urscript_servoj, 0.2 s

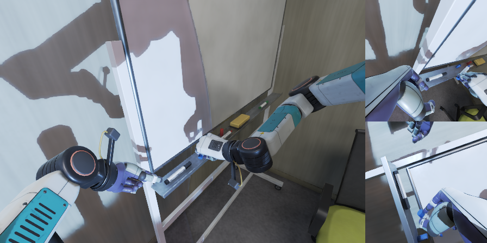R joints 52 47 -97 126 -23 -86 68, 458 -139 1017, 55 -36 -75, 83 37 43, 0, tips 14 35 122, 16 62 122, 7 32 71, -8 29 65, -17 31 57. L joints 53 50 -64 101 94 -56 53, 459 72 1069, -49 -68 -54, -84 20 50, 12, tips 15 -26 122, 15 -70 123, 6 -36 87, -8 -32 79, -18 -32 70. Torso joints 569. Camera 149 247 1419, 63 -62 -47, -72 -69 -7
servoj([0.9081, 0.8170, -1.6969, 2.2043, -0.4037, -1.4990, 1.1840]) # right
rq_move(255) # right
set_thumb([0.014, 0.035, 0.122]) # right
set_index([0.016, 0.062, 0.122]) # right
set_middle([0.007, 0.032, 0.071]) # right
set_ring([-0.008, 0.029, 0.065]) # right
set_little([-0.017, 0.031, 0.057]) # right
servoj([0.9180, 0.8783, -1.1219, 1.7714, 1.6368, -0.9749, 0.9315]) # left
rq_move(221) # left
set_thumb([0.015, -0.026, 0.122]) # left
set_index([0.015, -0.070, 0.123]) # left
set_middle([0.006, -0.036, 0.087]) # left
set_ring([-0.008, -0.032, 0.079]) # left
set_little([-0.018, -0.032, 0.070]) # left
set_torso([0.569])

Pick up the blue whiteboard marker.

servoj([0.8783, 0.8040, -1.7671, 2.1886, -0.6022, -1.4871, 1.1714]) # right
rq_move(254) # right
set_thumb([0.015, 0.044, 0.120]) # right
set_index([0.017, 0.056, 0.121]) # right
set_ring([-0.008, 0.029, 0.064]) # right
set_little([-0.017, 0.031, 0.058]) # right
servoj([0.9183, 0.8789, -1.1217, 1.7723, 1.6365, -0.9748, 0.9325]) # left
rq_move(222) # left
set_thumb([0.015, -0.026, 0.121]) # left
set_index([0.015, -0.069, 0.123]) # left
set_middle([0.006, -0.036, 0.086]) # left
set_ring([-0.008, -0.031, 0.078]) # left
